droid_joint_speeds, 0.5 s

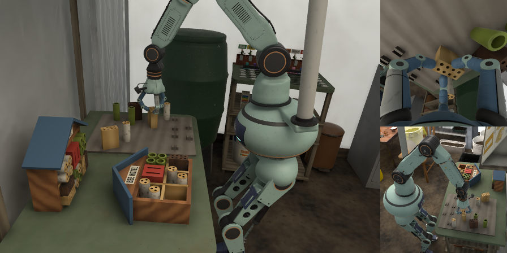R joints 11 31 114 3 28 61, 428 -88 83, 0 0 -100, 27 -96 0, 34, tips 0 -25 133, 22 12 133, -22 12 133. Torso joints 286. Base. Camera 407 1110 581, -11 -90 -43, -99 9 7

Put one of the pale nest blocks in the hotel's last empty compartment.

[0.00, -0.10, 0.01, -0.01, 0.09, 0.01, 0.88, 0.000, 0.004, -0.003, -0.008, -0.005, -0.007, 0.006, -0.005, -0.006, 0.000, 0.000, 0.000, 0.000]
